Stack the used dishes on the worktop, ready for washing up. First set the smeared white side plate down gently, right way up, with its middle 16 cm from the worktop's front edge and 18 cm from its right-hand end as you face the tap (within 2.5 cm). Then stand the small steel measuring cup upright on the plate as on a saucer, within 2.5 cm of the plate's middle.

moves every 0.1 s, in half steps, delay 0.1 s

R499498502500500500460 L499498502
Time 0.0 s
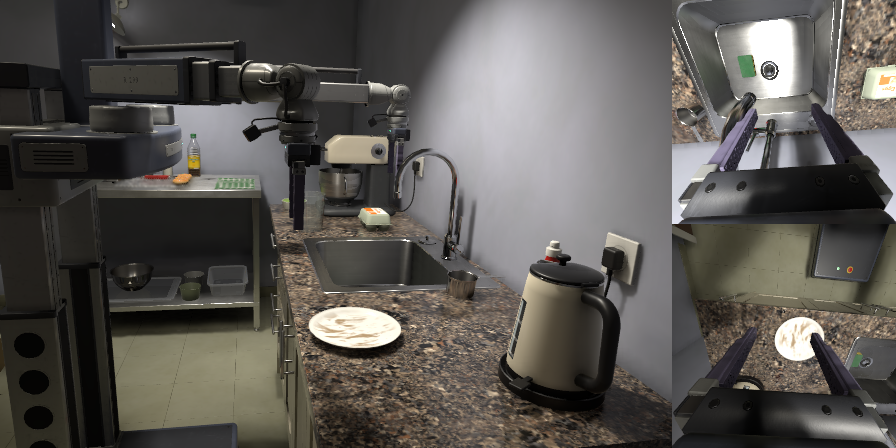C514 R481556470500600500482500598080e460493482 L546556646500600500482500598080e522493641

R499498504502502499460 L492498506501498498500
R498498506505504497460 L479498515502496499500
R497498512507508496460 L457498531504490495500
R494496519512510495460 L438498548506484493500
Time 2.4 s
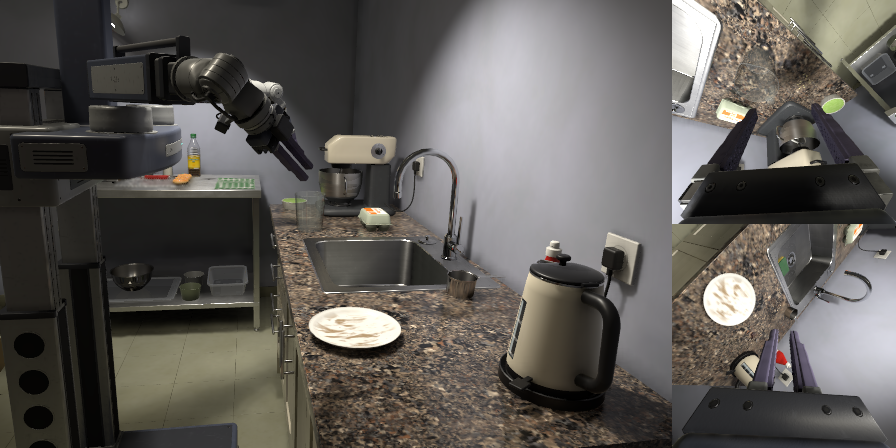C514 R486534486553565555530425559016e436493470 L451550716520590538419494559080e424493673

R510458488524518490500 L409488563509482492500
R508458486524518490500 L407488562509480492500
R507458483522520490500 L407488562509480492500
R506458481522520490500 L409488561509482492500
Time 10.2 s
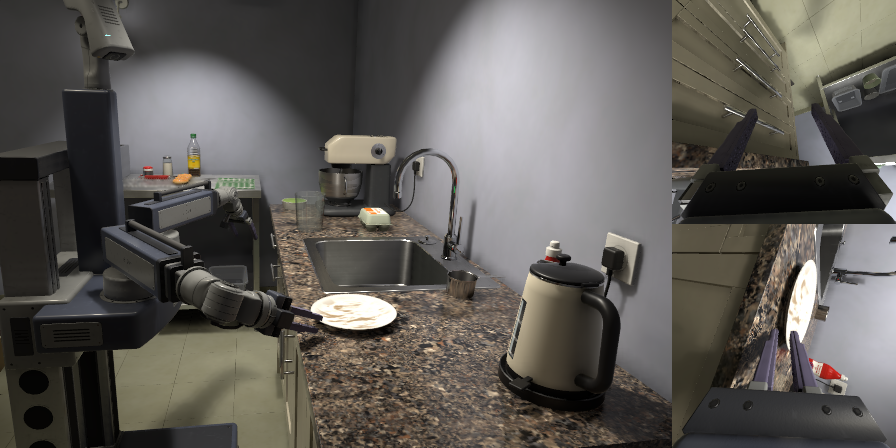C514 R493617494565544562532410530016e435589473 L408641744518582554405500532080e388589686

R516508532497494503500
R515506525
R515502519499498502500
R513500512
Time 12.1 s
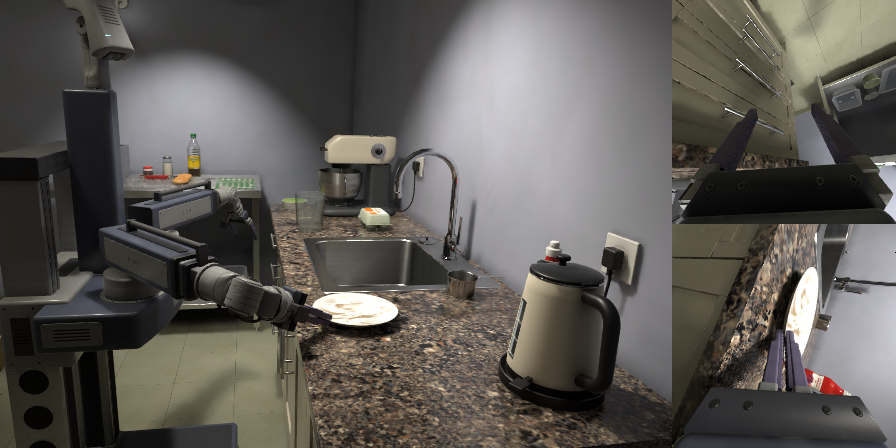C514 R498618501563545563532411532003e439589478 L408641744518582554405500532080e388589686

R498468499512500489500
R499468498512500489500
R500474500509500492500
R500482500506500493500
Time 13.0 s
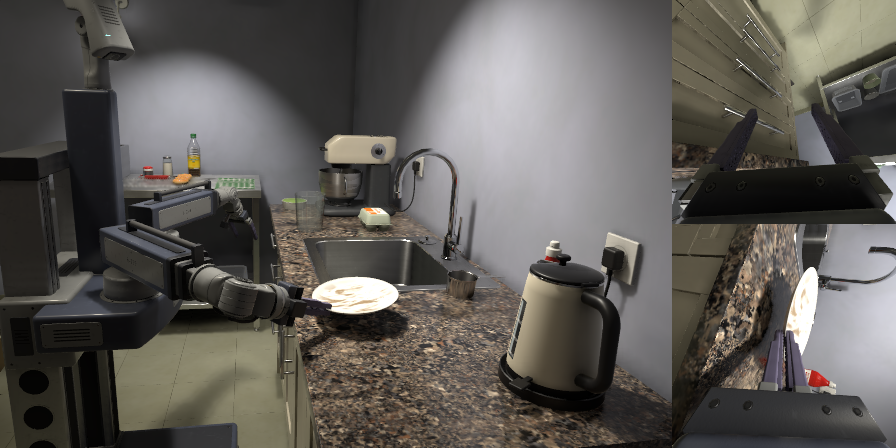C514 R498612501566536566525407525003e438589476 L408641744518582554405500532080e388589686

R507494475503504497500
R512494453503508497500
R515496436503510497500
R520496418503512497500
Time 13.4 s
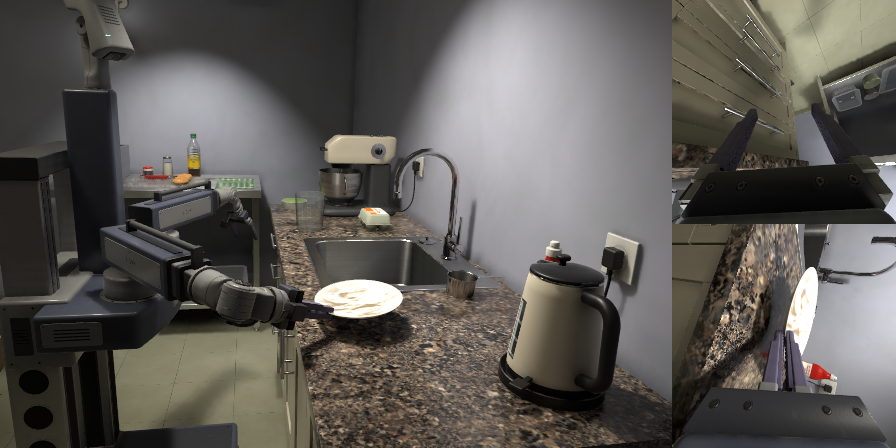C514 R499612494569536563526407524003e438589473 L408641744518582554405500532080e388589686

R523496409502514499500
R523496402503514497500
R521494400503514497500
R521494402501514496500
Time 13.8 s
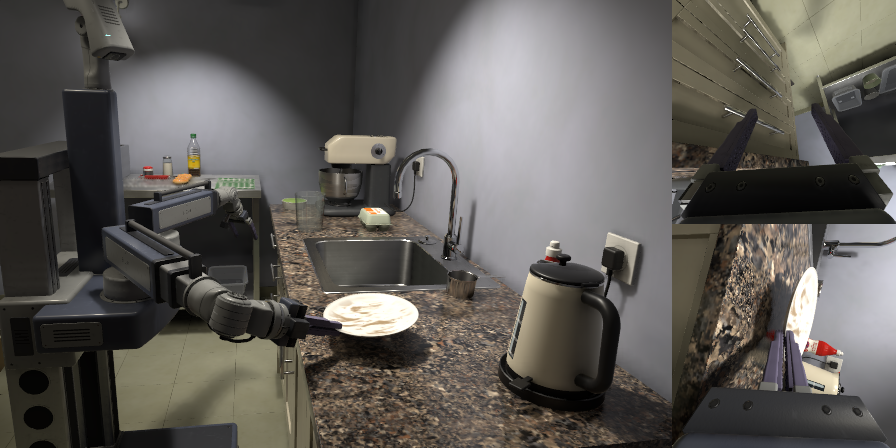C514 R504612472575536556529407521003e441589456 L408641744518582554405500532080e388589686

R521496402501516496500
R518496403502516499500
R519496401503514497500
R518496405501514496500
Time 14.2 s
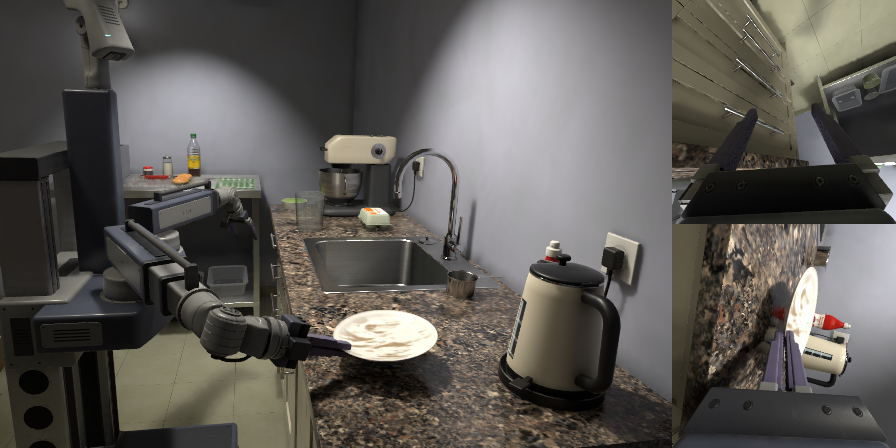C514 R508612453580536548531407518003e443589445 L408641744518582554405500532080e388589686

R516498411501514498500
R512506431499510502500
R511512449496508505500
R507518471496504507500
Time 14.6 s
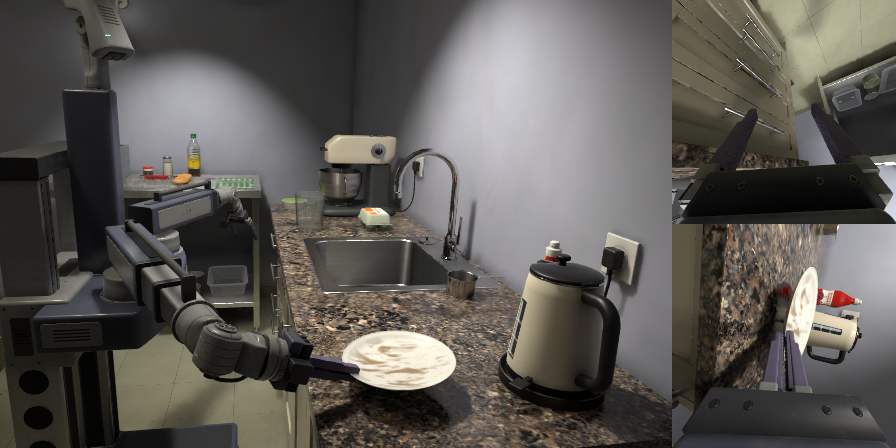C514 R511614435583539540536408517003e445589431 L408641744518582554405500532080e388589686

R501518488496502507500
R501514498496500505500
R501510502496500505513
R501506502499500504500
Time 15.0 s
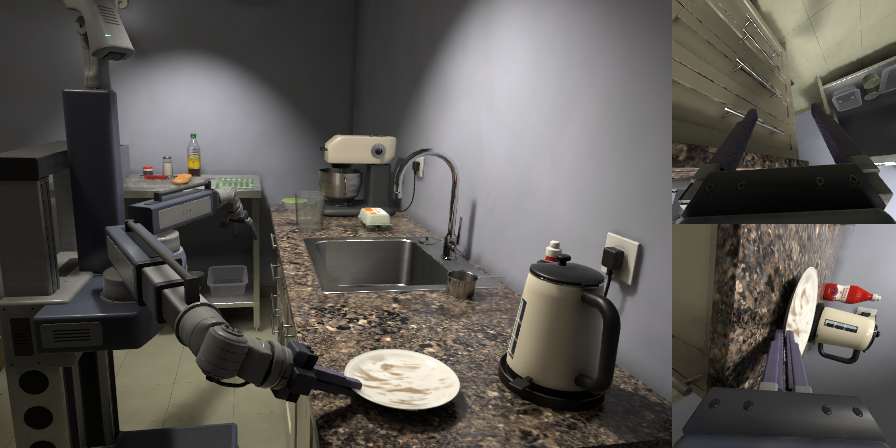C514 R511618433580546538542411520003e447589430 L408641744518582554405500532080e388589686

hold
R500496500
hold
hold
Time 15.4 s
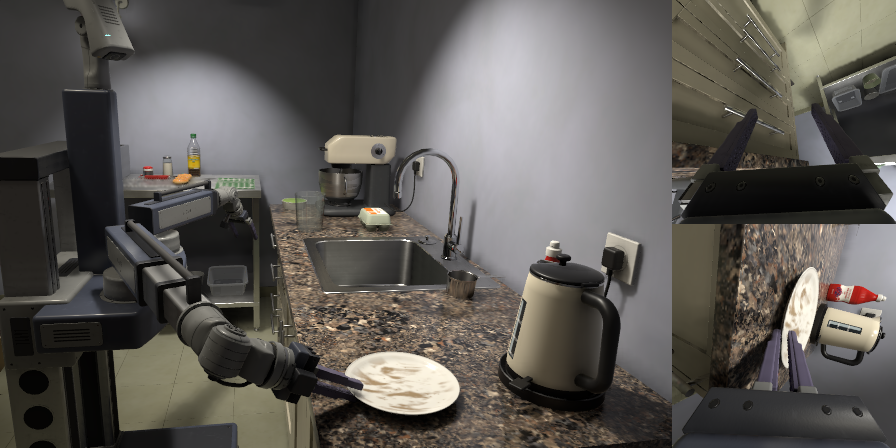C514 R511619433580547538543412520016e447589430 L408641744518582554405500532080e388589686

hold
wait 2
R494498498
R485498494
R472492488501500496500
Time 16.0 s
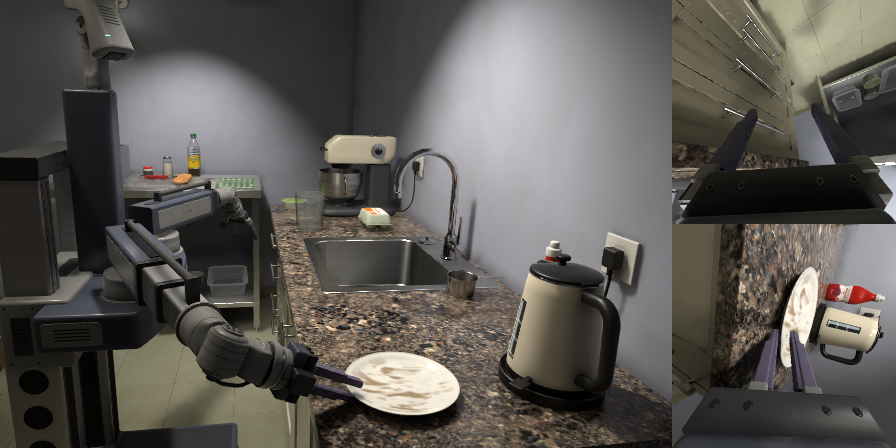C514 R511619433580547538542411519016e447589430 L408641744518582554405500532080e388589686

R463488483502500494500
R465486483502500494500
R474486488504500495500
R487492496
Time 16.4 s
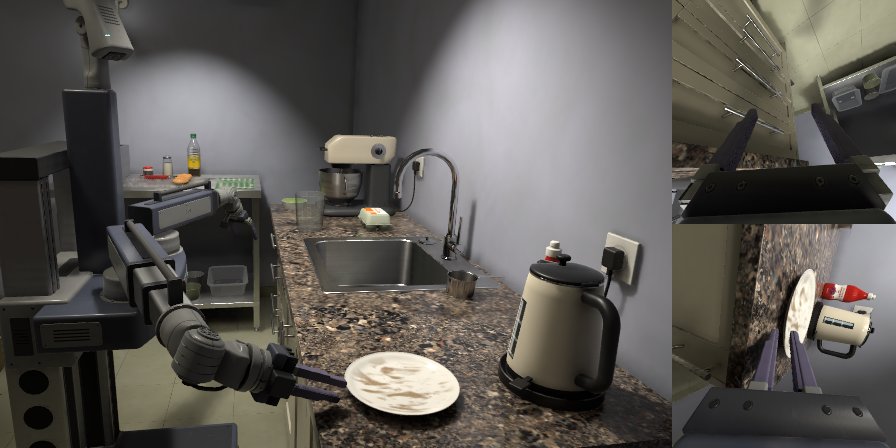C514 R504616430582543538539410518016e440589428 L408641744518582554405500532080e388589686

R496496499
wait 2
R500496500 L499496502
R500484500e500486500 L499484502e500486500
R500468500e500470500 L500468500e500470500
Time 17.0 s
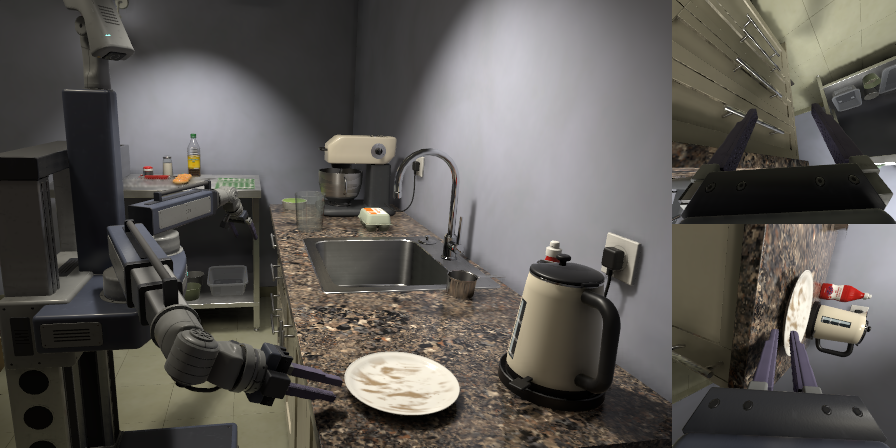C514 R502615429582542539538409517016e439588427 L408640744518582554405500532080e388588687

R502454501e500458500 L502454501e499458498
R502444501e498454499 L502444501e498454493
R502438501e496454499 L500440500e497454491
R500442500e496454499 L500442500e498454493
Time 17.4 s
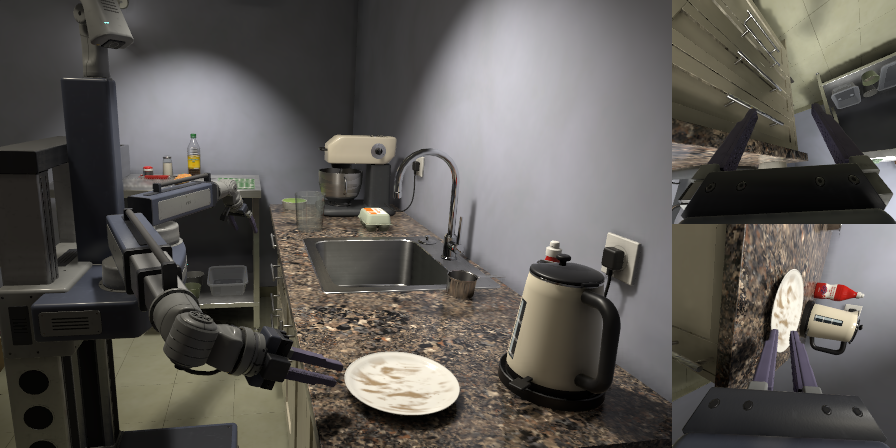C514 R503607429582541539538409517016e439581427 L408632744519581555405500532080e388581686

R500448500e498456501 L500446500e499456498
R499448502497500503500e499456502 L501446502e498456499
R501448502e499454502 L502446501e500454500
R502450501e500456500 L502448501e500456500
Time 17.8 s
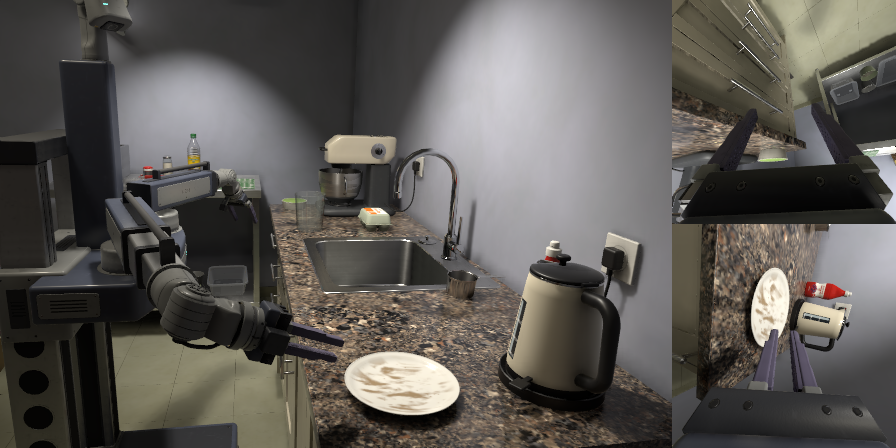C514 R502595429583540539537409517016e438569427 L408620744519581556405500532080e388569686

R502458501e502456501 L500456500e501456504
R500472500e502466501 L499468502e502466507
hold
hold
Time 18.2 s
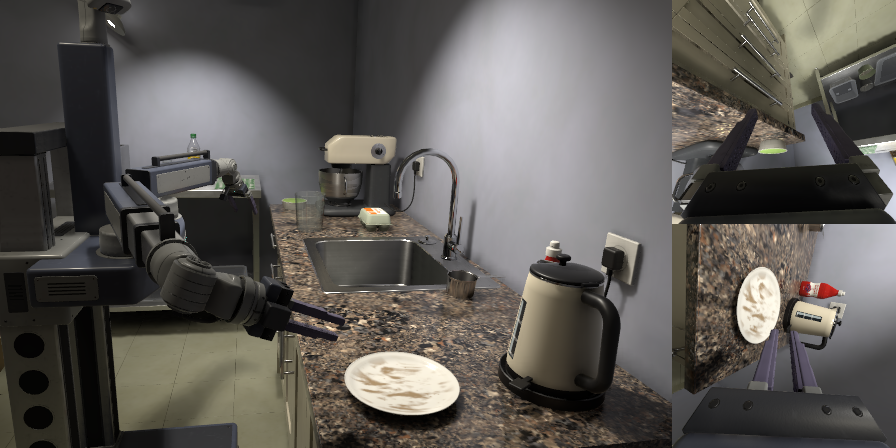C514 R502588429582542538538409518016e439561427 L408613744518582554405500532080e388561686

R502500501
hold
hold
R506500508498500499516
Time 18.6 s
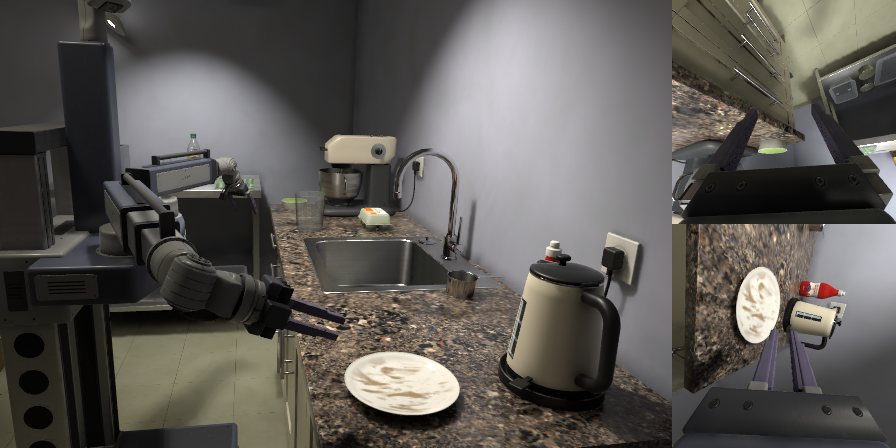C514 R503588429582542538538409518016e439562427 L408613744518582554405500532080e388562686

R515502521494498498500
R527504537488496497500
R539506553482494497500
R550508569476494495500
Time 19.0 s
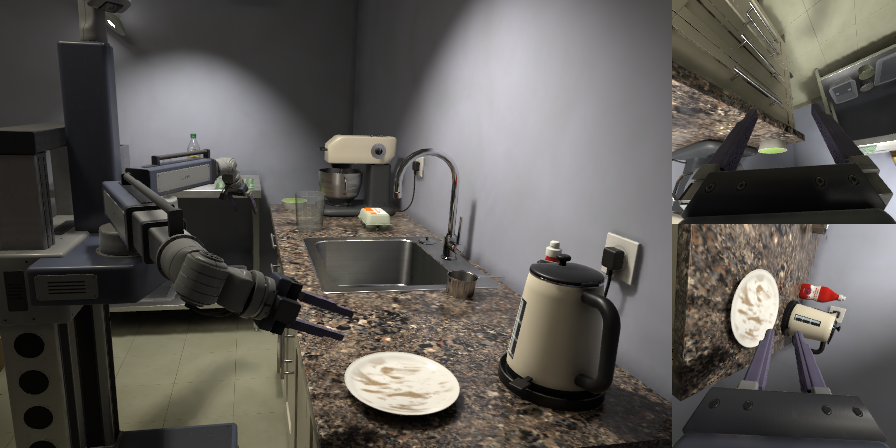C514 R508589436582544537536410526032e443562434 L408613744518582554405500532080e388562686

R558510580473494494500
R562510585471492493500
R564510588470490495500
R563510590472490496500
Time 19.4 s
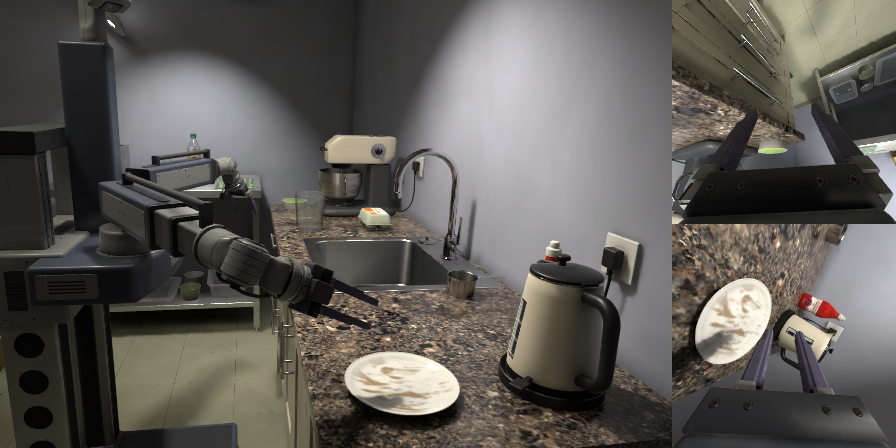C514 R521592454582547532530417546032e452562452 L408613744518582554405500532080e388562686

R563510590472490496500
R562510587470490495500
R563510590470490495500
R563510590472490496500
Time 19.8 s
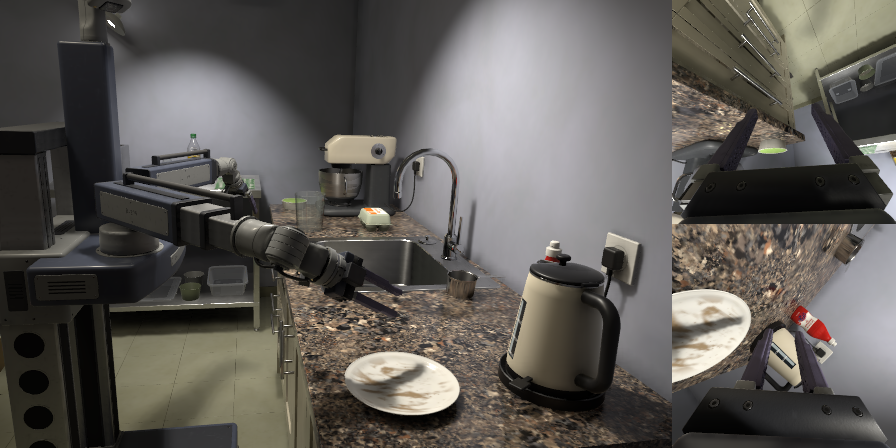C514 R534594473581552528524428565032e463562470 L408613744518582554405500532080e388562686

R561510589471488498500
R562510587471488498500
R561510589471488498500
R561510589471488498500
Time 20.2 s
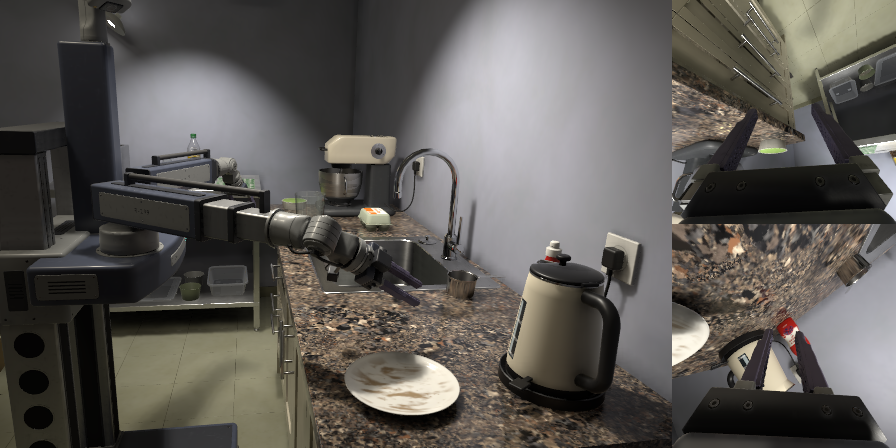C514 R547597492580556523516443580032e474562487 L408613744518582554405500532080e388562686

R561508589471488498500
R561508589473486498500
R561510591473486500500
R561510589473486500500
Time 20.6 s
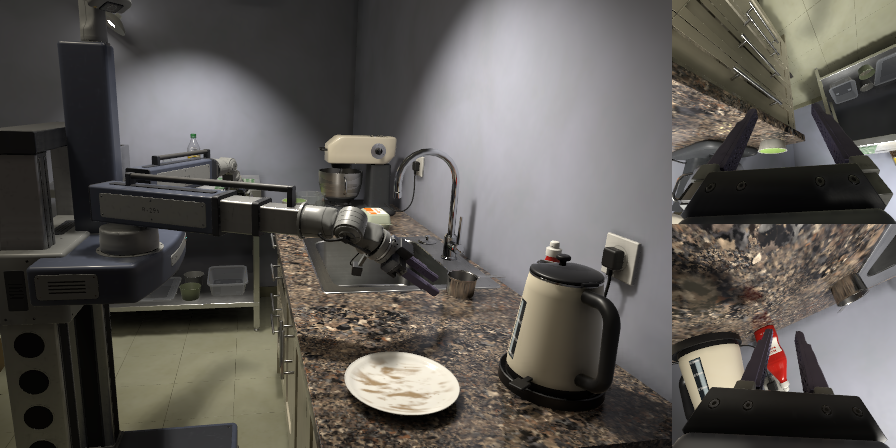C514 R560599511578559519507461592032e487562504 L408613744518582554405500532080e388562686

R561508591473486500500
R559508590473486500500
R559508590473486500500
R557508588475486501500
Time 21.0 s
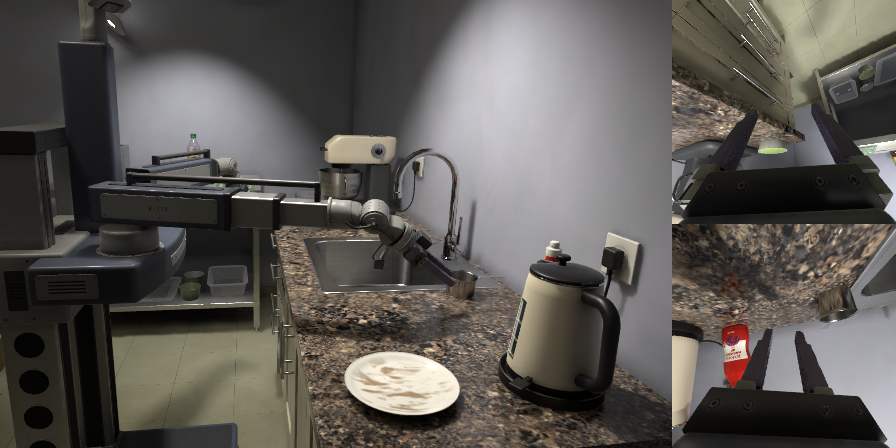C514 R571601528577562515499478597032e497562518 L408613744518582554405500532080e388562686

R556508585475486501500 L501498498
R549508575479486502500
R540506562483488501500
R527504541487492500500
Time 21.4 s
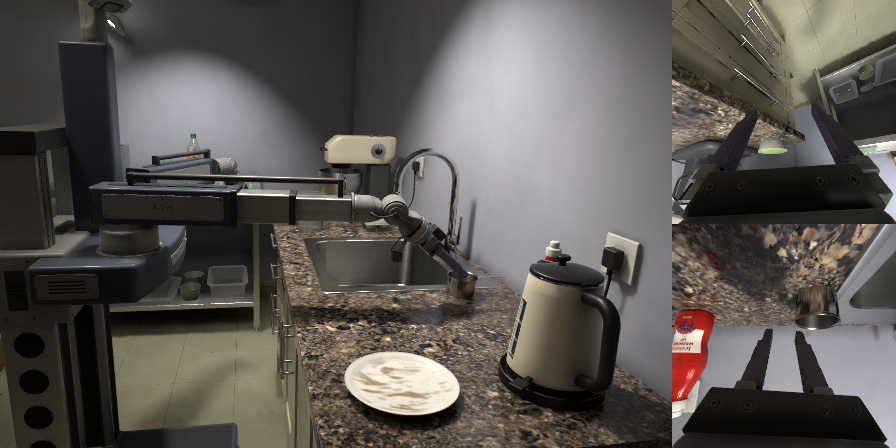C514 R584603546575566512488496599032e512562537 L408613744518582554405500532080e388562686

R517502526492496500500
R507500511
hold
R500498500
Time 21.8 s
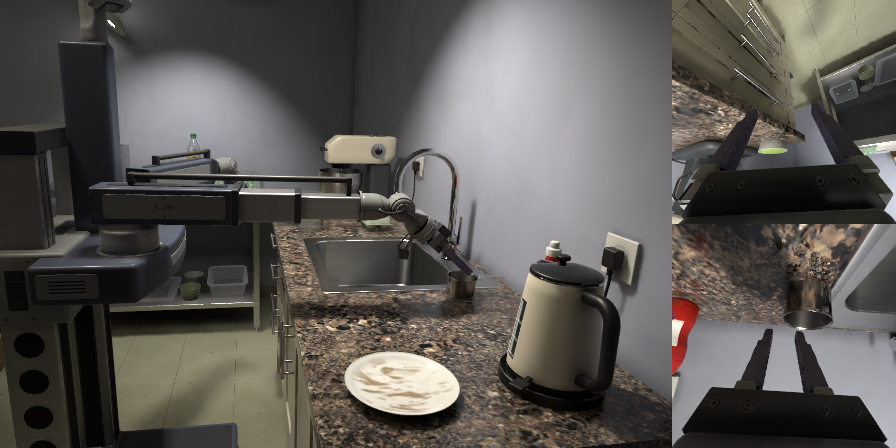C514 R586603550574566510486500599032e515562541 L408613744518582554405500532080e388562686

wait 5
L500498500
hold
hold
hold
R501502498499500502500
R502508499498500506500
R506516500499500512500
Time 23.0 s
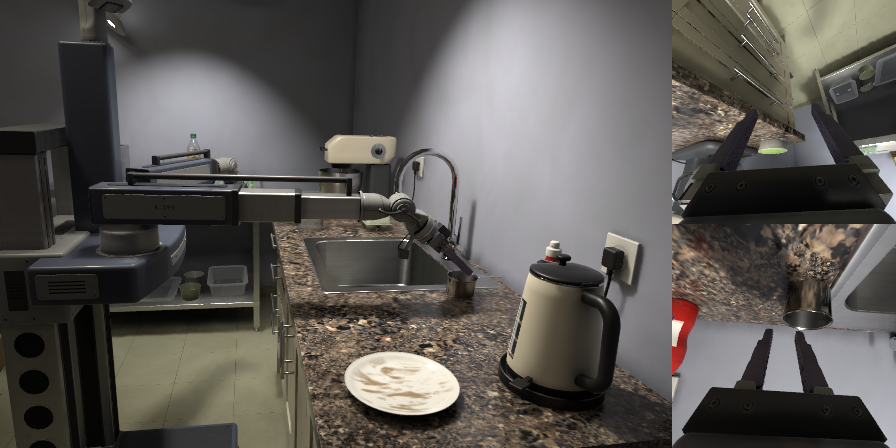C514 R586604550573567510486500599032e516562541 L408613744518582554405500532080e388562686

R508524500497498516500
R511530499498498520500
R509532498497500524500
R508532500497500524500
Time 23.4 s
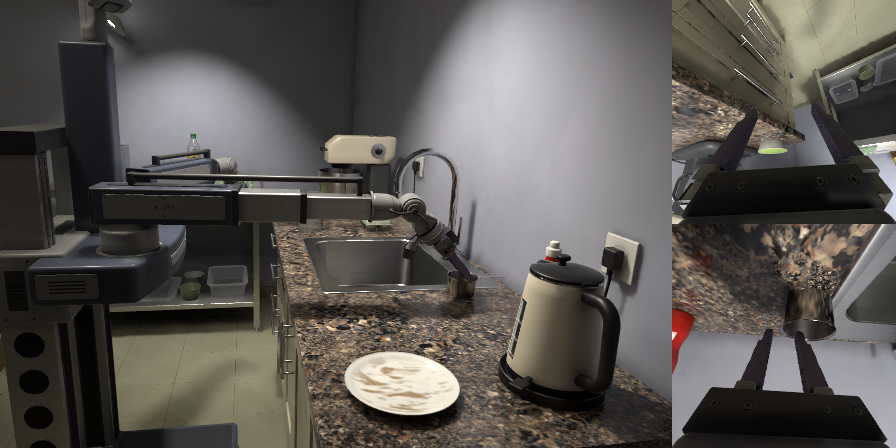C514 R588610550563577509486500599032e524562542 L408613744518582554405500532080e388562686

R506528502496500522500
R504520499497500516500
R500512500499500510500
hold
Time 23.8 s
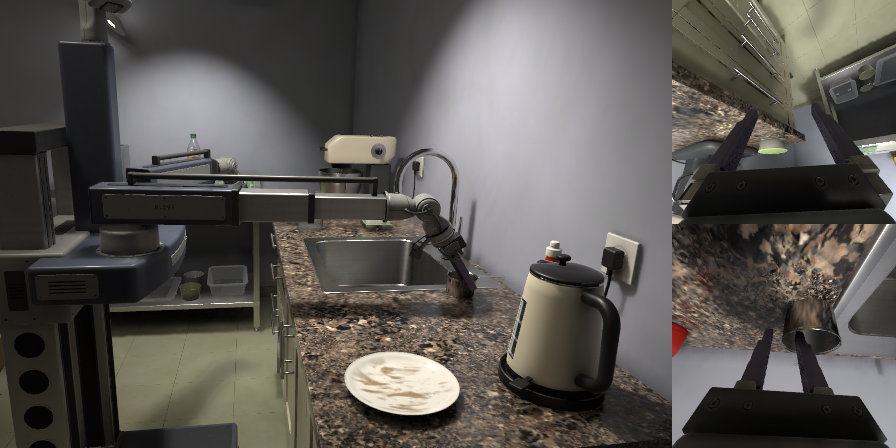C514 R589615550553584508486500599032e531562543 L408613744518582554405500532080e388562686

R500500500499500502500
hold
R501498498500500500468
hold
hold
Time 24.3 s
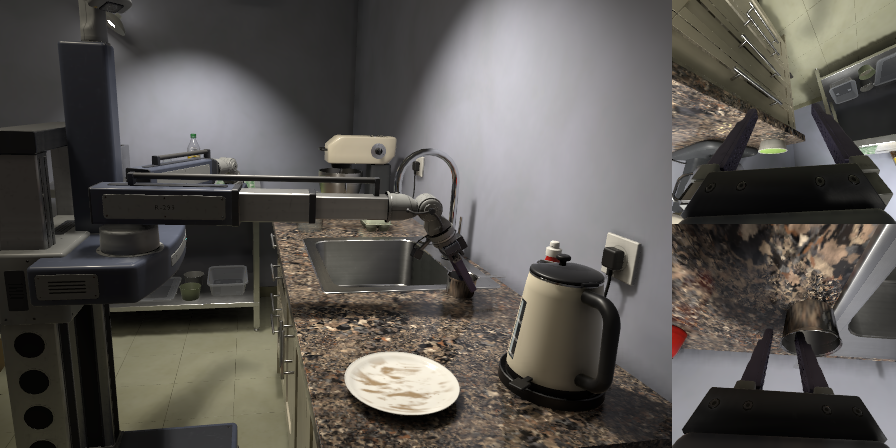C514 R589615550552585508486500599032e531562543 L408613744518582554405500532080e388562686

hold
hold
hold
hold
